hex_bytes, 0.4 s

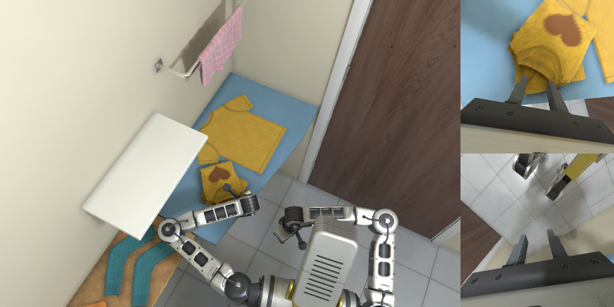R 211 1498 511, 0 100 0, -80 0 -60, 40. L 3 1506 655, -30 87 40, 80 0 60, 40. Base. Camera 1554, 0 86 50, 100 0 0

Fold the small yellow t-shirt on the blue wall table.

800800800800800800A2E800800800800800800A2E8577FE7B7
